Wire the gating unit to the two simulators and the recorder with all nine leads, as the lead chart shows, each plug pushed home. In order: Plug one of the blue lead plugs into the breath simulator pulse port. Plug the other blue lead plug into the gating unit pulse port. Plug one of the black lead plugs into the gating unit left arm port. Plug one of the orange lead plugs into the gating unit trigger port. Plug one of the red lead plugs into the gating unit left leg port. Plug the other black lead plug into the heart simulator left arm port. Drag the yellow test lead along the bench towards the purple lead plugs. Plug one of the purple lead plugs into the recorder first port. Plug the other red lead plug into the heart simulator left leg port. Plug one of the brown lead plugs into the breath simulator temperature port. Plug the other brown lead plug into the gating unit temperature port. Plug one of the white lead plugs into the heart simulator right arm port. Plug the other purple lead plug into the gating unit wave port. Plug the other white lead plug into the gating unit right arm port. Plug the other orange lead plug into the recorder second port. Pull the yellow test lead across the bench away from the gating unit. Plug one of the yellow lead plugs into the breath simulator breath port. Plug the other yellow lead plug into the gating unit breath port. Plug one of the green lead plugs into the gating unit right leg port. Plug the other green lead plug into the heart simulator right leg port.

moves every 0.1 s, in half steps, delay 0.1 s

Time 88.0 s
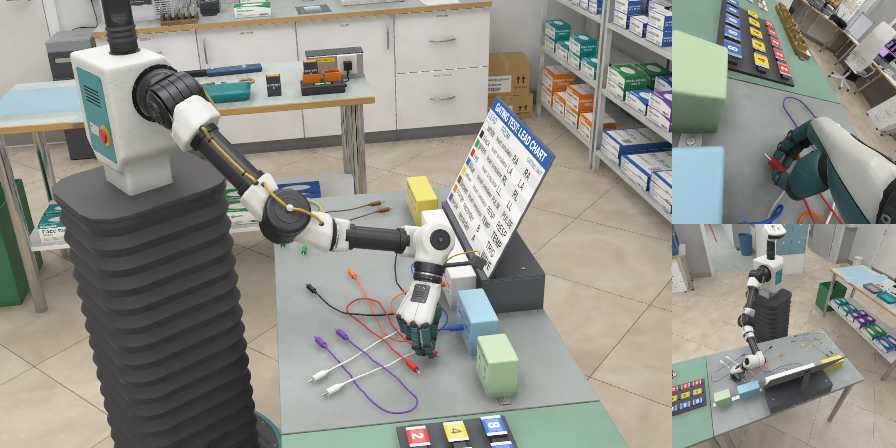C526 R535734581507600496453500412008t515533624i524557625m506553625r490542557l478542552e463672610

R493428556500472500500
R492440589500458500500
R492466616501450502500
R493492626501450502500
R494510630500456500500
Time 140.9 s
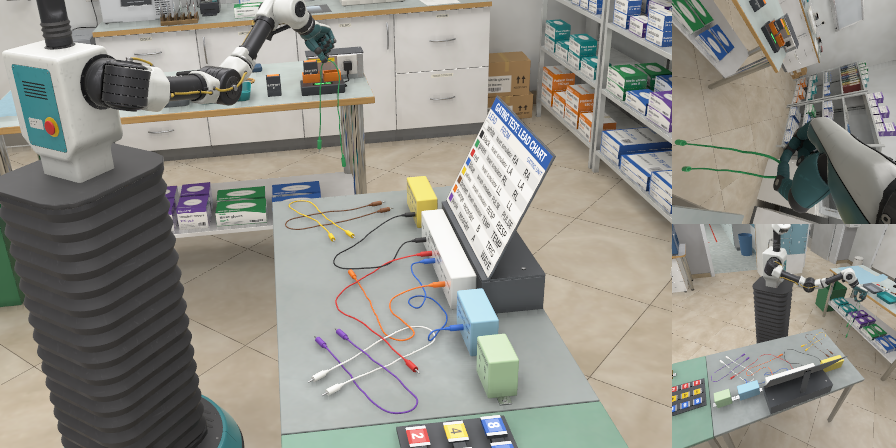C526 R485648816548587495509500600000t518539606i519551608m506545562r490543556l478542551e414639739

R496496498 B453472513
B452472513
B449471514
B449471514
B449471514
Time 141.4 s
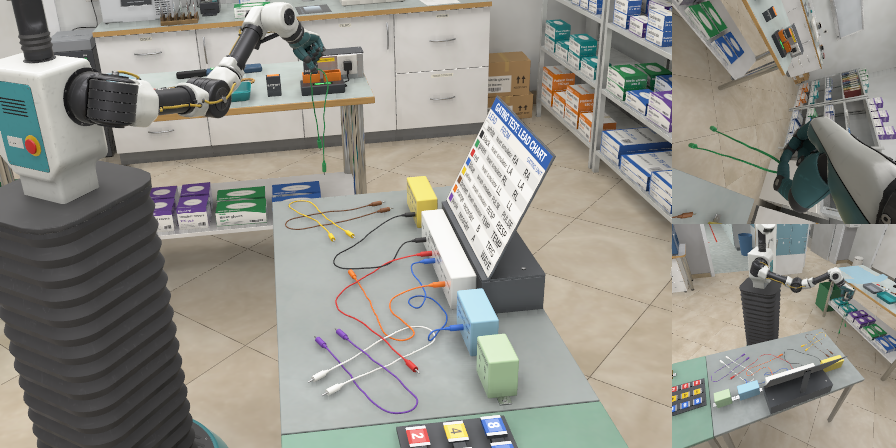C526 R477648793549587498504500600000t518539606i519551608m506545562r490543556l478542551e410639712

B449470514
B449470514
B450471514
B451472513
B452472513
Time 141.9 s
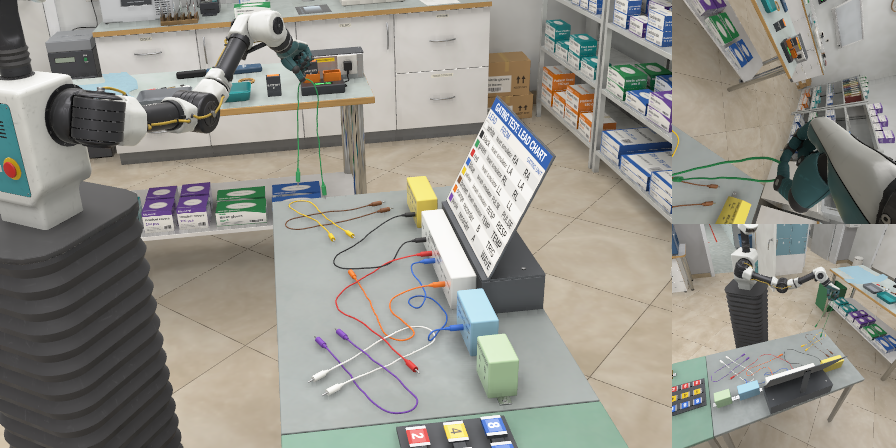C526 R470647768549587500499500600000t518539606i519551608m506545562r490543556l478542551e408639684

B455474512
B457475512
B459477511
B462478511
B466480510
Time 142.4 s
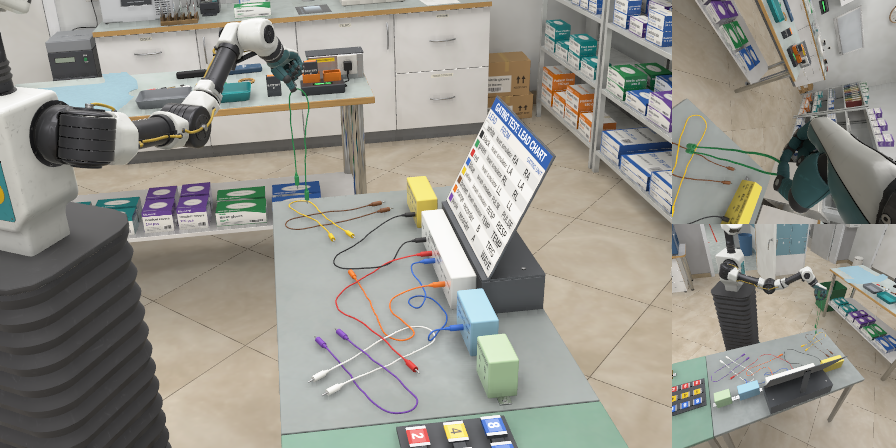C526 R466648746549587503494500600000t518539606i519551608m506545562r490543556l478542551e407639661

B469482508
B472484507
B476487507
B480489506
B485491504
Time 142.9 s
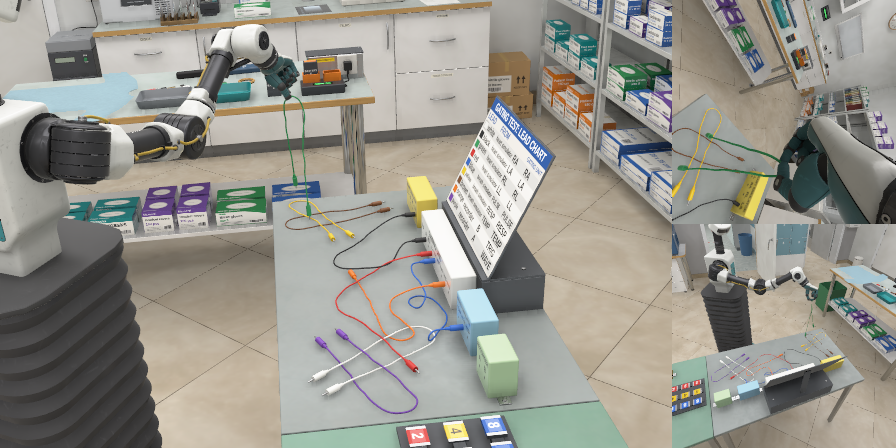C526 R463647732548587504491500600000t518539606i519551608m506545562r490543556l478542551e407639646

B489493503
B493496502
hold
hold
hold
